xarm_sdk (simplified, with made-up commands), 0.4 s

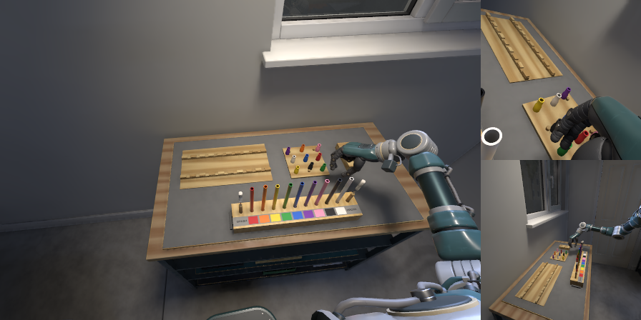R 484 -423 117, -2 20 -98, 84 53 9, 23, tips 15 28 125, 24 66 126, 6 66 125, -10 40 65, -22 39 59. Base. Head -10 52. Camera 127 -20 716, 60 -10 -79, -17 -98 0
arm.set_servo_cartesian([484.3, -423.3, 116.9, 174.8, -10.2, 123.0])
arm.set_gripper_position(208)
arm.move_thumb(15.1, 27.7, 124.5)
arm.move_index(23.7, 66.3, 125.5)
arm.move_middle(6.4, 66.0, 125.4)
arm.move_ring(-10.1, 40.5, 64.9)
arm.move_little(-21.6, 39.0, 58.7)
base.move(0.0, 0.0, 0.0)
head.move(-10.1, 52.0)

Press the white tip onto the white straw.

arm.set_servo_cartesian([559.9, -362.9, 108.3, 177.3, -3.9, 138.6])
arm.move_thumb(15.2, 27.4, 124.5)
arm.move_index(24.0, 66.2, 125.5)
arm.move_ring(-10.1, 40.4, 65.1)
arm.move_little(-21.4, 39.3, 59.7)
base.move(-0.1, -0.1, 0.0)
